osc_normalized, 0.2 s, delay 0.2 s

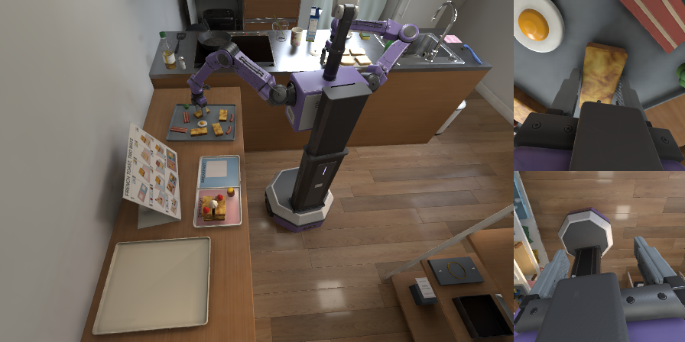R 379 -191 278, 0 0 -100, 0 -100 0, 94. L 403 616 25, 0 0 -100, 87 50 0, 52. Base. Camera -865 604 1044, 57 -17 -80, -25 -97 2

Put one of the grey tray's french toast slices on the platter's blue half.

[0.000, 0.000, 0.000, 0.000, 0.000, 0.000, -1.00, 0.000, 0.000, 0.000, 0.000, 0.000, 0.000, -0.11, 0.000, 0.000, 0.000]
